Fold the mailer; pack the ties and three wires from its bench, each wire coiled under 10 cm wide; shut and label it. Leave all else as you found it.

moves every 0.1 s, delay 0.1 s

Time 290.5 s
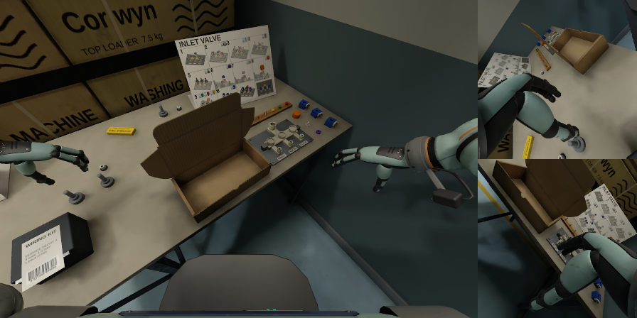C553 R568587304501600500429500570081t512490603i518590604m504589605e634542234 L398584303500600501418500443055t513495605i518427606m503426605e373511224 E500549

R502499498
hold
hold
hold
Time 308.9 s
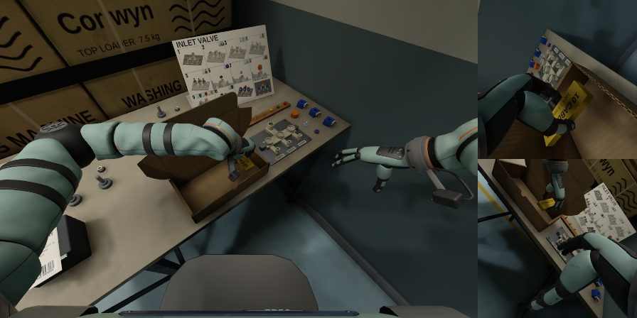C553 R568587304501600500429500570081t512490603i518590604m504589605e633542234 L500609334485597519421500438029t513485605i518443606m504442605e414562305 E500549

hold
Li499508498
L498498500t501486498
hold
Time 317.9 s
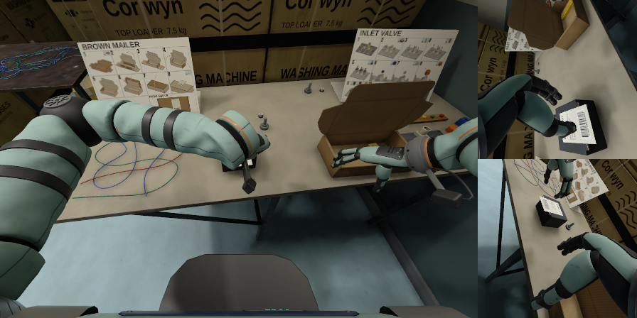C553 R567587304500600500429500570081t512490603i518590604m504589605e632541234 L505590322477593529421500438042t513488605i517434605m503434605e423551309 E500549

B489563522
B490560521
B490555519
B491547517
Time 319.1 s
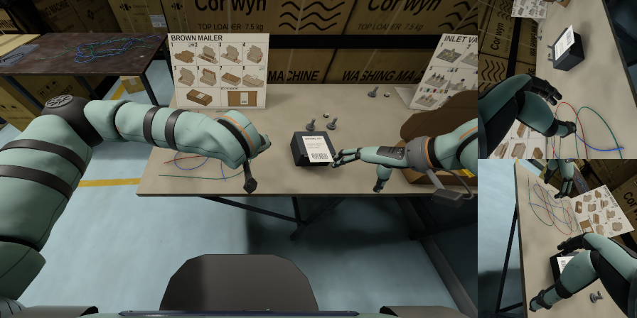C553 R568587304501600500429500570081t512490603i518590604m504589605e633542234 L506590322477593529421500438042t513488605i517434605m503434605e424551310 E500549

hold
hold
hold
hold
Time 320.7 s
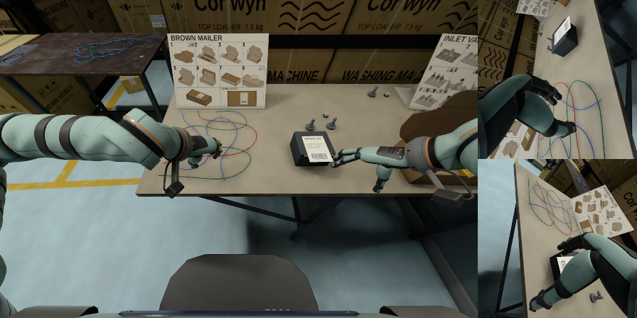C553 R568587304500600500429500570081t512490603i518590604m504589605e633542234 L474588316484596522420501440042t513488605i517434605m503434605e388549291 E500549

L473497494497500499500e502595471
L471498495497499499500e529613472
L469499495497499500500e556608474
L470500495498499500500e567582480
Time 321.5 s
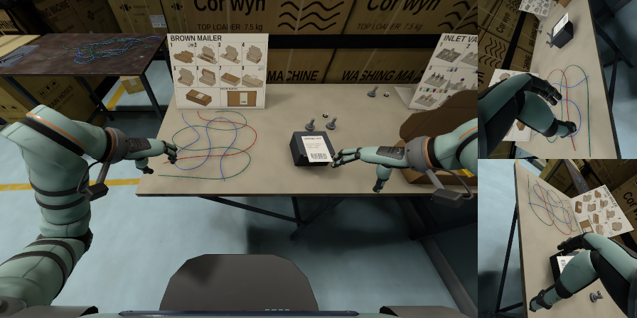C553 R567587304500600500429500570081t512490603i518590604m504589605e632542234 L448586311490598515420501441042t513488605i517433605m503434605e399602269 E500549

L446495489496500498500
L446496489496500497500
L447496489496501497500e474488464
L447495489496501498500e475484467
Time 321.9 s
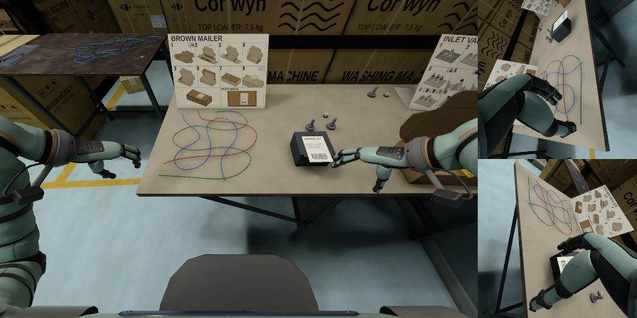C553 R568587304501600500429500570081t512490603i518590604m504589605e633542234 L426585307494599510419501441042t513488605i517433605m503434605e386598254 E500549

L447495490495500498500e478481468
L447496490495500498500e480479470
L446496489496500498500e482477472
L451496489496500498500
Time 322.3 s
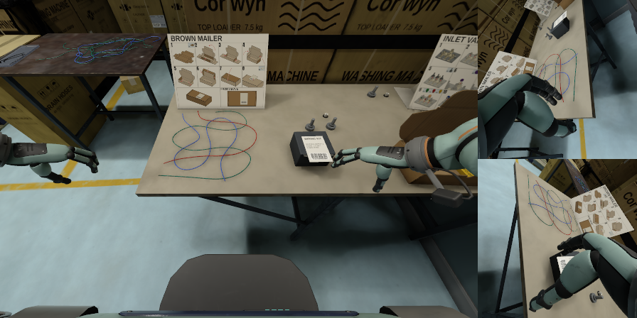C553 R568587304501600500429500570081t512490603i518590604m504589605e633542234 L403583302498600504419501442042t513488605i517433605m503434605e376591239 E500549

L471496493
hold
hold
L501499500
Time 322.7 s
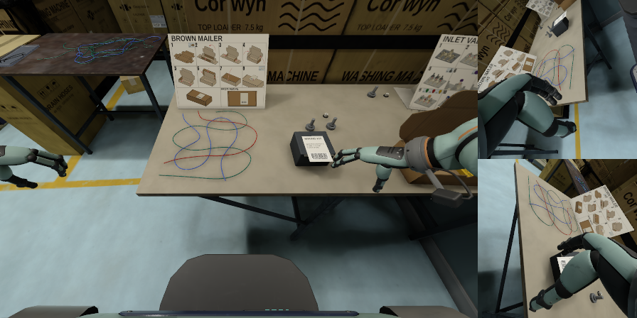C553 R568587304501600500429500570081t512490603i518590604m504589605e634542234 L390582299500600500419501442042t513488605i517433605m503434605e372585234 E500549

hold
hold
L500500498
hold
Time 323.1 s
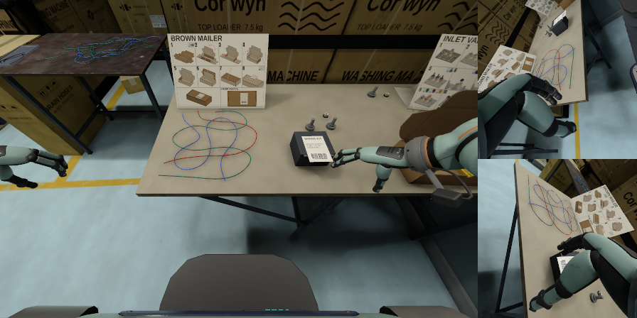C553 R568587304501600500429500570081t512490603i518590604m504589605e633542234 L390582300500600500419500442042t513488605i517433605m503434605e372585233 E500549

L501499499
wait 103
Li500499501
Lt500505501i499493502m500509496
Lt500513501i497485501m501522483
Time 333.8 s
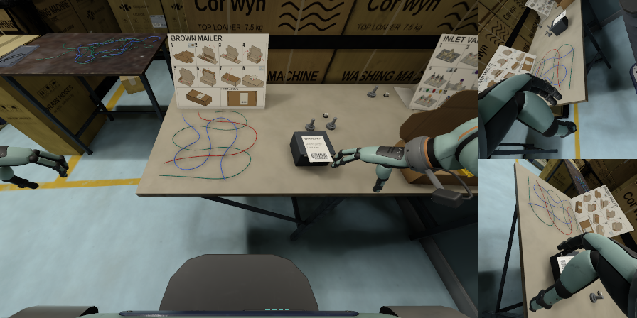C553 R568587304501600500429500570081t512490603i518590604m504589605e633542234 L390583299500600500419500442042t513488605i517433605m503434605e372585233 E500549

Lt500519499i496482498m501527467
Lt500517498i496485497m502520464
Lt500511498m501509475
Li499496499
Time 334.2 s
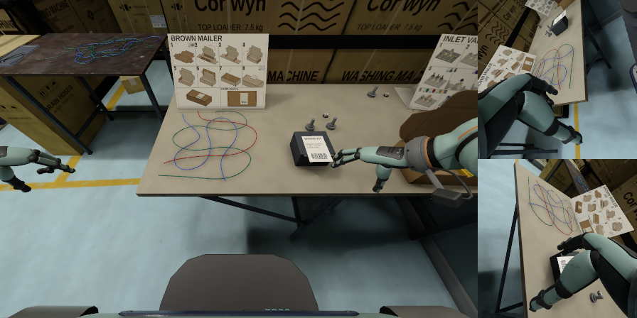C553 R568587304501600500429500570081t512490603i518590604m504589605e633542234 L390583299500600500419500442054t512505605i514415605m504461575e372585233 E500549

Lm500500495
hold
hold
L509502506500508500500t500495501i500502501e498496507
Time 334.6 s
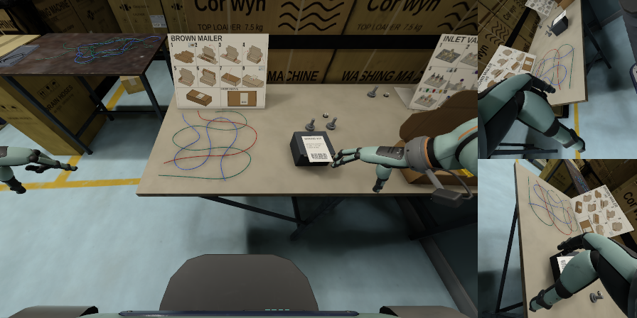C553 R568587304501600500429500570081t512490603i518590604m504589605e633542234 L390583299500600500419500442060t512510603i513411604m505463562e372585233 E500549

L518507514500516500500t500491500i500507502e497494516
L520509517500519500500t500487495i500511497e500497522
L520509518500519500500t500487489i500511494e503500526
L521508517501519500500t500489487i500512486e505501527
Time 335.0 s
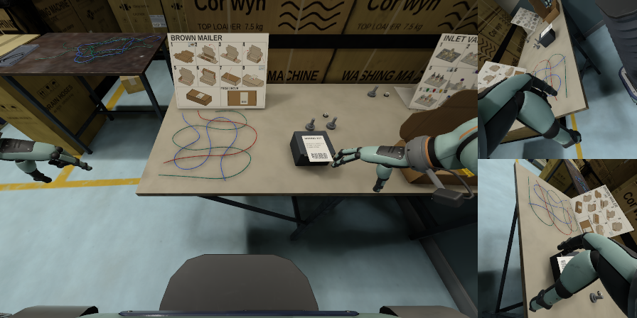C553 R568587304501600500429500570081t512490603i518590604m504589605e633542234 L397586305500600499408499462044t512499602i513421604m505463562e371583239 E500549

L521508516501519500500t500491491i500510489e504498525
L521508516500519499500t501489495i501510493e503494524
L521508516500518499500t501490498i501510498
L520508516501518500500t501495499i501510499
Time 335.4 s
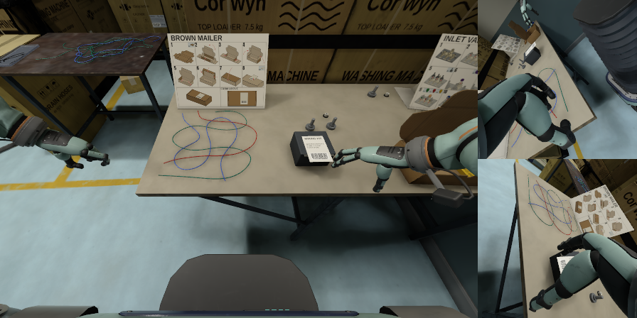C553 R568587304501600500429500570081t512490603i518590604m504589605e633542234 L406591313500600499400500490024t513486591i513434592m505463562e373582251 E500549

L520508517501519500500i500505500e507495527
L521508517501519500500i501504500e507492527
L521508516501518500500i500502500e508491526
L520508516501518500500t500498500
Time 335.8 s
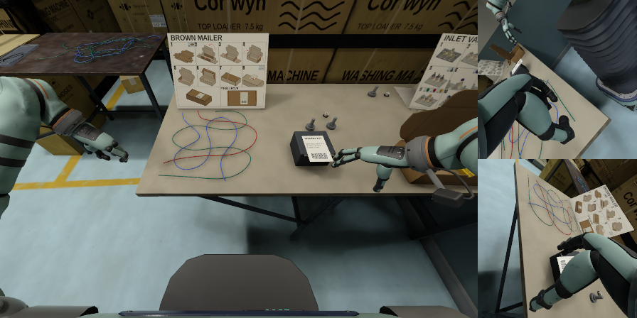C553 R568587304501600500429500570081t512490603i518590604m504589605e633542234 L415595321499600499402500519017t514482590i514442592m505463562e376579263 E500549

L520508516501518499500t500496500
L520508516501518499500t500499500i500502500e514491528
L520508516501518500500t500495499i501506498m500500498e513486528
L520508516501518500500t500499500i500501500m500501500e517488528
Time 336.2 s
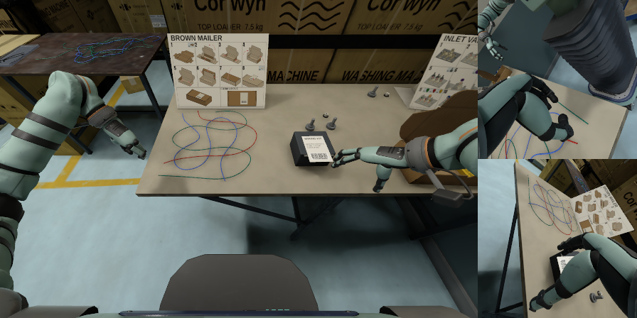C553 R568587304501600500429500570081t512490603i518590604m504589605e633542234 L424599329500600500411500546014t514480590i514444592m505463562e382576275 E500549

L520508516500519500500t501495499i501503499m500500499e520489529
L521508517501519500500t500500501i499497501m500500501e522487529
L521509517501518500500m500500501e523487527
L520508516501518500500e527488526
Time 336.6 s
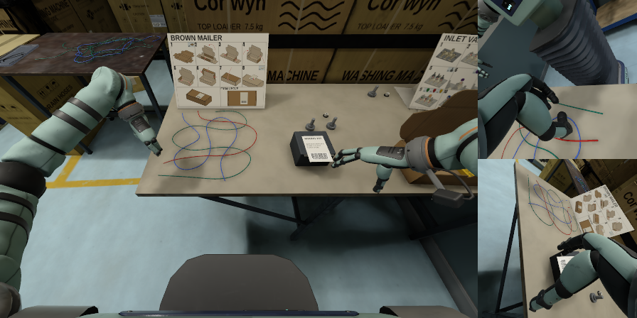C553 R568587304501600500429500570081t512490603i518590604m504589605e633542234 L433604336500600499428500569010t514477590i515445591m505463561e390570288 E500549

L520508516501518500500t500501500i500499500e530490525
L520507516501518500500e532488524
L520508516501519500500e535488523
L520508516501519500500e540490522
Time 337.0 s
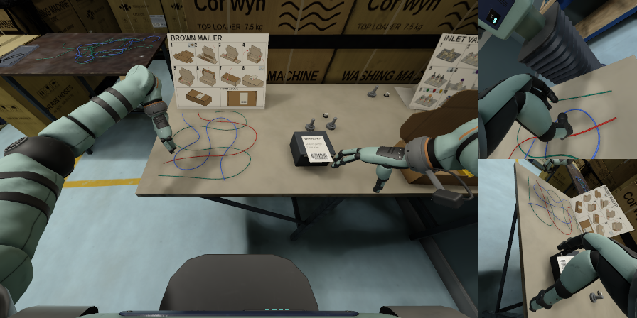C553 R568587304501600500429500570081t512490603i518590604m504589605e633542234 L442608344500600499450501587012t514478591i514443591m505464562e403565299 E500549

L518508515501517500500e540491518
L511504509501510500500
hold
L499498498501501501500
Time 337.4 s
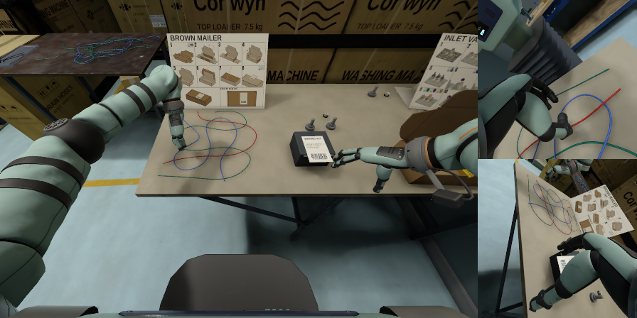C553 R567587304501600500429500570081t512490603i518590604m504589605e633542233 L448611349500600499469501595012t514478591i514443591m505464562e417561306 E500549

hold
hold
hold
hold
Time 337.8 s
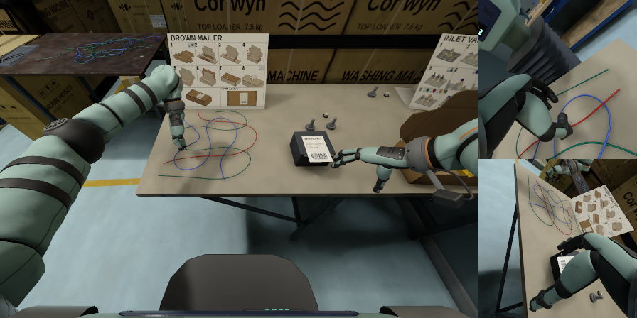C553 R568587304501600500429500570081t512490603i518590604m504589605e633542234 L448611350499600500469500595012t514478591i514443591m505464562e418561306 E500549

hold
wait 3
L499499499
L499501499
L496511498
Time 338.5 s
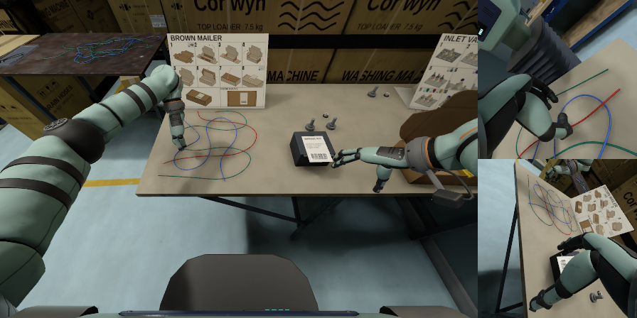C553 R568587304501600500429500570081t512490603i518590604m504589605e633542233 L448611350499600500469500595012t514478591i514443591m505464562e418561306 E500549

L494522497500501499500
L493526497
L493526497500501500500
L495522498
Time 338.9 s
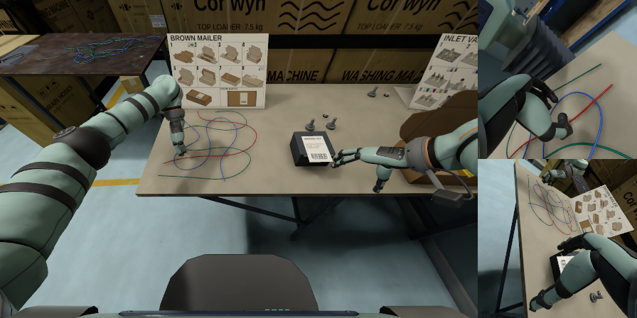C553 R568587304501600500429500570081t512490603i518590604m504589605e633542233 L446620349500600499470501595012t514478591i514443591m505464562e419566305 E500549

L498518498
L500516498
L499515499
L499508499501500500500
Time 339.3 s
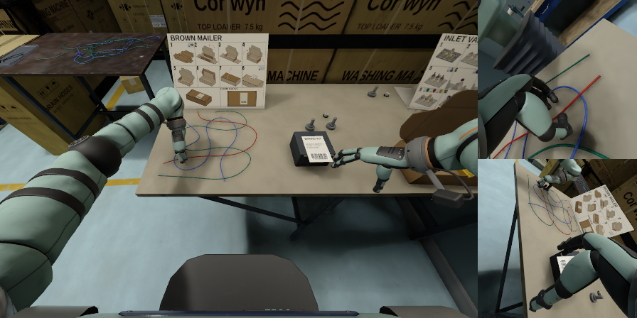C553 R568587304501600500429500570081t512490603i518590604m504589605e633542233 L445629349500600499471501596012t514478591i514443591m505464562e422571305 E500549

hold
L499501498t500495500i500504501
hold
Li500504501
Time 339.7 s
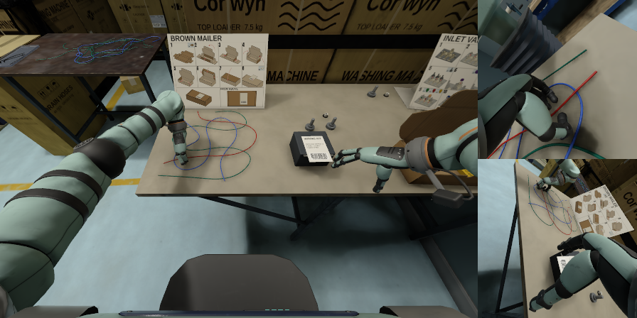C553 R568587304501600500429500570081t512490603i518590604m504589605e633542234 L445631349500600500471500596011t514478590i515444591m505464562e423572305 E500549

Li500504501
Li500504501
Lt500499500i500504501
Lt500498500i500504501
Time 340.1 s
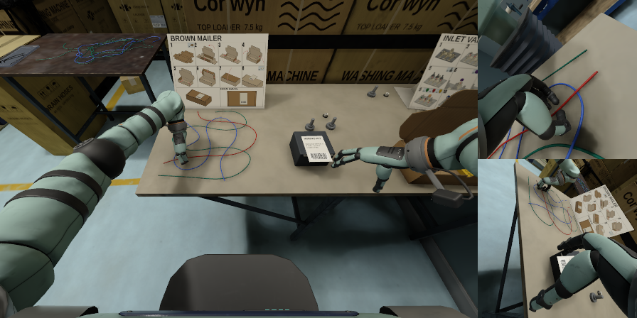C553 R568587304501600500429500570081t512490603i518590604m504589605e633542234 L445631349500600500471500596004t514473590i515449591m505464562e423572305 E500549

Li500504501
Lt500497501i500504501
Lt500497501i500504501
Lt500496501i500504501
